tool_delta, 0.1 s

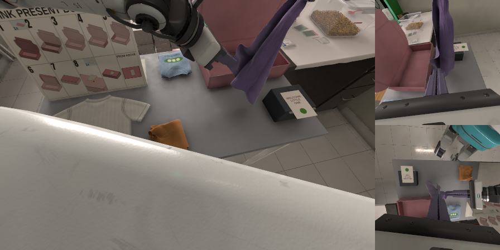R 215 97 317, -14 99 -2, -99 -15 -6, 2. L 123 255 342, 69 64 32, 36 8 -93, 2. Base. Head 15 62. Camera 1264, 0 88 47, 100 0 0

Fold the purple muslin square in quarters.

R500496500497500484498 L500502488499496498499 B500500500
